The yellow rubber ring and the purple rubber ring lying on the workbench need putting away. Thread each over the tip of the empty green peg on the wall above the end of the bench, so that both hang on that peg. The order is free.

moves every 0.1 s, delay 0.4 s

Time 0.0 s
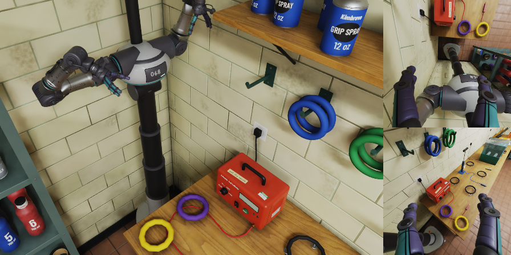C541 R440640468584553486485497401083t500450596i508549597m492549597e366657483 L507618532500600500424500435083t500550596i508451597m492451597e502601581

hold
R500501500 L500501500
R500504500e500504500 L500504500e500504500
R500508501e500509500 L500508500e500509500
R500512501e500513500 L500513500e500514500
R500516500e500517500 L500517500e500518500
R500520500e500520500 L500520501e500520500
R500523500e499523501 L500523501e500521502
R500525500e499524501 L500525500e501521503
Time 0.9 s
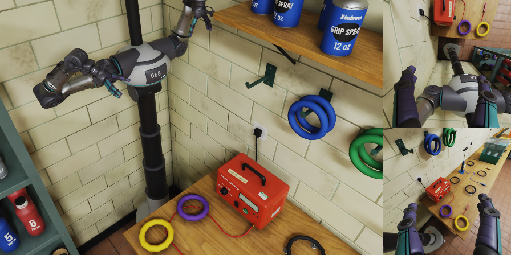C541 R440642468584553486485497401083t500450596i508549597m492549597e366659483 L508621532500600500424500435083t500550596i508451597m492451597e502603581

R500523500e500522501 L500522500e501520501
R500520500e500520500 L500519500e500520500
R500519500e500520500 L500519500e500520500
R500519500e500520500 L500520501e500520501
R500520501e500520500 L500521501e500520501
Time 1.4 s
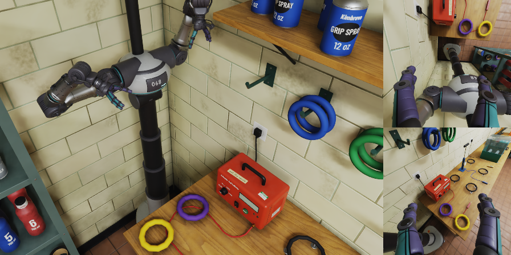C541 R440655468584553486485497401083t500450596i508549597m492549597e366670483 L507633532500600500424500435083t500550596i508451597m492451597e502614581

R500520501e500520500 L500519500e500520500
R500518500e500519500 L500518500e500520499
R500519500e500520500 L500520500e500520500
R500520500e500520500 L500520500e500520500
R500519500e500520500 L500519500e499520500
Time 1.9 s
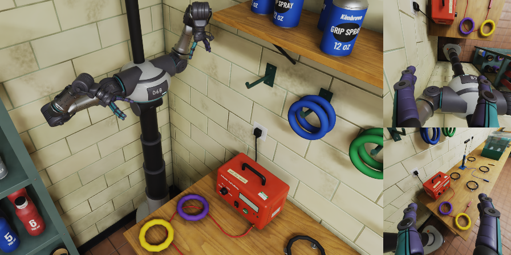C541 R440666468584553486485497401083t500450596i508549597m492549597e366682483 L508644532500600500424500435083t500550596i508451597m492451597e503625582

R500520500e500520500 L500520500e500520500
R500520500e500520500 L500519501e500520500
R500520500e500521500 L500520501e500520500
R500519501e500520500 L500520500e500520500
R500520501e500520500 L500520500e500520500
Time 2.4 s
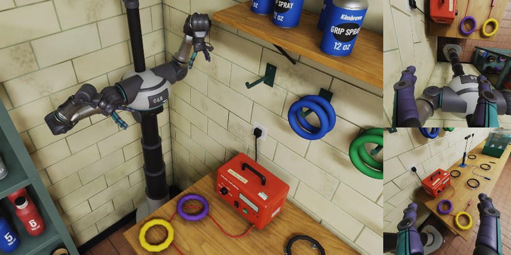C541 R440677468584553486485497401083t500450596i508549597m492549597e366693483 L508655532500600500424500435083t500550596i508451597m492451597e502636581

R500520500e500520500 L500520500e500520500
R500520500e500520500 L500520500e500520500
R500519500e500520500 L500519500e500520500
R500518500e500519500 L500518501e500520500
R500519500e500519500 L500519501e500520500
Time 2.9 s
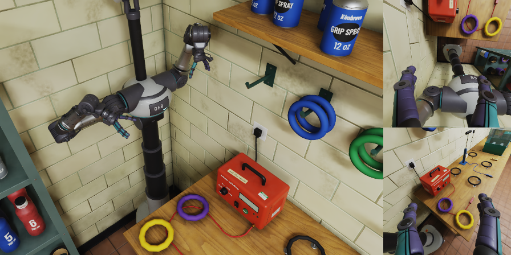C541 R440688468584553486485497401083t500450596i508549597m492549597e366704483 L508667532500600500424500435083t500550596i508451597m492451597e503647582

R500520500e500521500 L500520500e500520500
R500520500e500520500 L500520500e500520500
R500520501e500520500 L500520500e500520500
R500518501e500519500 L500518500e499520499
R500515500e501517499 L500515500e499520497
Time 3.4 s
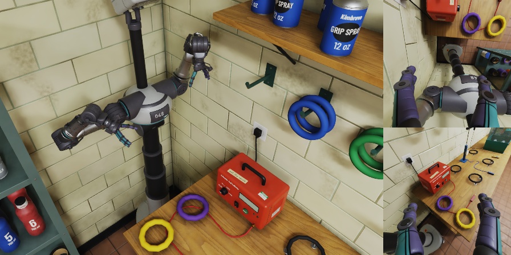C541 R440699468584553486485497401083t500450596i508549597m492549597e366715483 L508678532500600500424500435083t500550596i508451597m492451597e503658582

R500511500e501513498 L500511500e499516497
R500506500e501507499 L500506500e499509499
Le500503500
hold
hold
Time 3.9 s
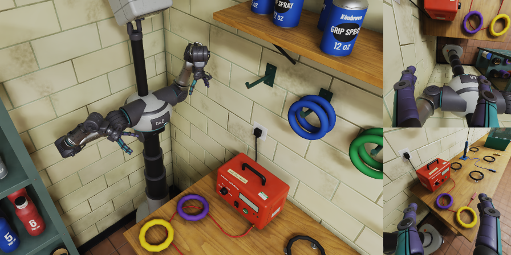C541 R440709468584553486485497401083t500450596i508549597m492549597e366726483 L508687532500600500424500435083t500550596i508451597m492451597e502669581

L499505498t500498500i500502500m500502500
L499510494t500494500i500506500m500506500
L500517486499501500500t500491500i500509500m500509500
L500523478498502500500t500490500i500510500m500510500
L500529472494506499500t500490500i500510500m500510500
